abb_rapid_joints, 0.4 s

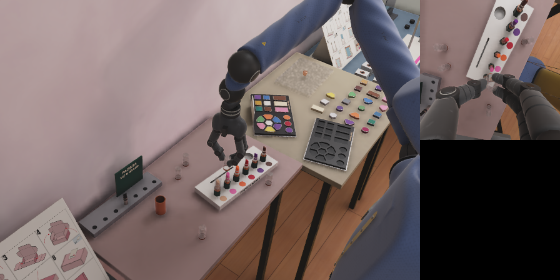R joints 126 34 -121 123 -65 21 -16, 630 -145 170, -3 2 -100, -98 -18 2, 8, tips 0 -16 176, 15 13 177, -15 16 177. Torso joints 623. Camera 105 819 1211, 39 -64 -66, -83 -56 4
MoveAbsJ [125.7,34.4,-121.1,122.8,-65.3,20.6,-15.7], vmax, fine, tool0;
g_MoveTo 8.1;
Set_thumb [0.0,-16.1,175.5];
Set_index [15.2,12.6,177.1];
Set_middle [-15.2,16.4,177.3];
Set_torso [622.9];

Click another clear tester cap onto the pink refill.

MoveAbsJ [124.5,34.8,-122.2,123.3,-65.0,18.9,-17.5], vmax, fine, tool0;
g_MoveTo 0.0;
Set_thumb [0.0,6.6,164.6];
Set_index [15.2,-5.0,169.2];
Set_middle [-15.2,-3.2,168.7];
